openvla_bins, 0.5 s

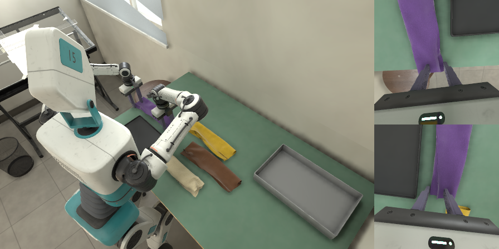R -103 7 1335, 11 62 77, 71 -59 38, 46. L -304 -131 1472, 10 62 77, -68 62 -41, 46. Base. Camera 1025, -7 -65 -76

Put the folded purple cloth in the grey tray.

131 126 130 128 128 128 82 130 126 129 128 128 128 69 128 128 128
